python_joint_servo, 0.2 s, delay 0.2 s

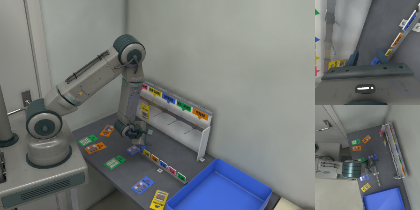R joints 6 48 7 138 -12 -55 53, 535 52 112, 74 21 -64, -40 -61 -68, 55. Torso joints 609. Base. Camera -15 -847 906, 47 73 -50, 86 -50 8
arm.servo_j([0.112, 0.842, 0.129, 2.407, -0.211, -0.957, 0.922])
arm.gripper.move(0.055)
torso.move(0.609)
base.move(0.000, 0.000, 0.000)

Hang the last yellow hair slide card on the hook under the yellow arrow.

arm.servo_j([0.542, 0.771, 0.258, 2.380, -0.401, -0.549, 1.397])
base.move(0.000, 0.000, 0.001)
